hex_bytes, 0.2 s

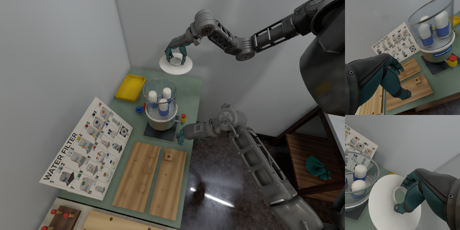R 34 491 673, 0 100 1, -94 -1 33, 53, tips 15 12 125, 21 79 126, 4 80 126, -12 73 122. L 101 605 294, 0 100 0, 99 0 -10, 60, tips 15 -9 125, 21 -84 125, 4 -84 125, -12 -85 122. Base. Camera 1638, 3 82 57, 100 -3 0

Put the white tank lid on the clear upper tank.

9E984B70F81A8036249B6800800800800800800800800800800800800800800800800800800605800800800800800800800800800800800800800800800
